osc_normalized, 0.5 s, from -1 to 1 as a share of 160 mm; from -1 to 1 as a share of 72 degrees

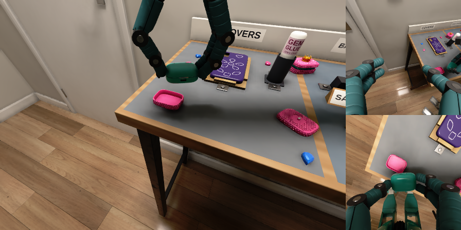R 397 -42 87, 0 0 -100, 1 -100 0, 44, tips 0 -30 145, 12 30 146, -12 30 146. L 518 194 248, 52 -56 -64, -73 -68 1, 75, tips 0 46 146, 12 -45 147, -12 -45 147. Base. Head -6 45. Camera 189 -8 192, 71 -7 -70, -10 -99 0

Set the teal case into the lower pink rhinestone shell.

[-0.003, 0.151, -0.045, 0.006, 0.002, -0.348, 0.54, 0.000, 0.000, 0.000, 0.000, 0.000, 0.000, 0.000, 0.000, 0.000, 0.000, 0.000, 0.000, 0.000, 0.000, 0.000, -0.19, 0.000, 0.000, 0.000, 0.000, 0.000, 0.000, 0.000, 0.000, 0.000, 0.000, 0.000, 0.000, 0.000, 0.000]
